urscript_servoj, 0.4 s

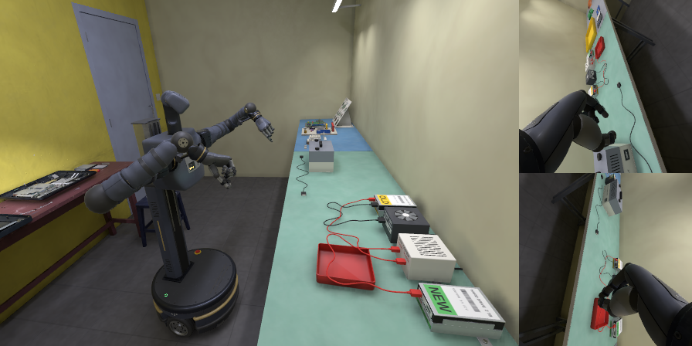R joints 87 85 -56 123 98 -70 -34, 458 -328 245, 48 -23 -85, 43 90 0, 0, tips 14 38 125, 18 49 125, 6 44 72, -10 40 65, -21 40 58. L joints 90 86 -60 123 99 -69 -35, 458 332 241, 48 22 -85, -44 90 -1, 17, tips 15 -25 124, 15 -69 126, 6 -43 74, -10 -40 66, -21 -39 59. Torso joints 586. Base. Camera 818 -1125 627, -27 89 -37, 96 26 -6
servoj([1.5214, 1.4915, -0.9690, 2.1519, 1.7135, -1.2185, -0.5900]) # right
rq_move(255) # right
set_thumb([0.014, 0.038, 0.125]) # right
set_index([0.018, 0.049, 0.125]) # right
set_middle([0.006, 0.044, 0.072]) # right
set_ring([-0.010, 0.040, 0.065]) # right
set_little([-0.021, 0.040, 0.058]) # right
servoj([1.5790, 1.5079, -1.0454, 2.1447, 1.7283, -1.1957, -0.6060]) # left
rq_move(211) # left
set_thumb([0.015, -0.025, 0.124]) # left
set_index([0.015, -0.069, 0.126]) # left
set_middle([0.006, -0.043, 0.074]) # left
set_ring([-0.010, -0.040, 0.066]) # left
set_little([-0.021, -0.039, 0.059]) # left
set_torso([0.586])
set_base([0.000, 0.000, 0.0000])

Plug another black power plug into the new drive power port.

servoj([1.5210, 1.4934, -0.9690, 2.1525, 1.7140, -1.2171, -0.5912]) # right
set_thumb([0.014, 0.042, 0.124]) # right
set_index([0.017, 0.051, 0.125]) # right
set_ring([-0.010, 0.040, 0.064]) # right
servoj([1.5795, 1.5069, -1.0451, 2.1455, 1.7272, -1.1969, -0.6043]) # left
rq_move(212) # left
set_middle([0.006, -0.044, 0.074]) # left
set_little([-0.022, -0.039, 0.060]) # left
set_base([0.000, 0.000, 0.2036])
